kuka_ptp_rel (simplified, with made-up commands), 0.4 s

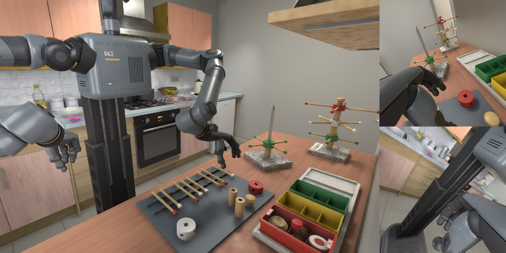R joints -12 92 -23 113 -61 87 49, 233 -303 189, -15 12 -98, -76 62 19, 22, tips 17 27 123, 25 66 125, 6 66 125, -13 41 66. L joints 81 31 -97 80 -126 98 -16, 567 123 150, 36 12 -92, -5 -99 -14, 66, tips 17 -5 124, 27 -87 125, 6 -87 125, -13 -41 67. Torso joints 832. Base. Camera 873 -457 474, -62 72 -30, 76 65 0

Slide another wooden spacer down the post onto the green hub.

R: PTP_REL {A1 -0.03, A2 0.00, A3 0.00, A4 -0.09, A5 0.02, A6 0.04, A7 -0.11}
R: GRIP(22.9)
L: PTP_REL {A1 -2.37, A2 -1.47, A3 -2.07, A4 -0.21, A5 -7.95, A6 -14.09, A7 -1.87}
L: GRIP(65.9)
